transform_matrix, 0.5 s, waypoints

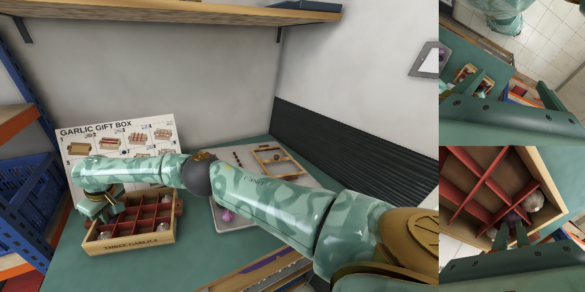R 653 -5 53, 20 11 -97, -49 87 0, 17. L 311 155 417, 0 0 -100, 0 100 0, 110. Base. Head -40 32. Camera 160 -58 534, 65 -55 -53, -65 -76 0
right matrix: -0.850 -0.490 0.195 0.653 -0.478 0.872 0.108 -0.005 -0.223 -0.001 -0.975 0.053; gripper: 0.017
left matrix: -1.000 -0.001 -0.002 0.311 -0.001 1.000 -0.001 0.155 0.002 -0.001 -1.000 0.417; gripper: 0.110
base: 0.000 0.000 0.000
head: -0.701 0.555

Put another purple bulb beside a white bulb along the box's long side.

right matrix: -0.850 -0.490 0.194 0.651 -0.477 0.872 0.109 -0.007 -0.223 0.000 -0.975 0.070
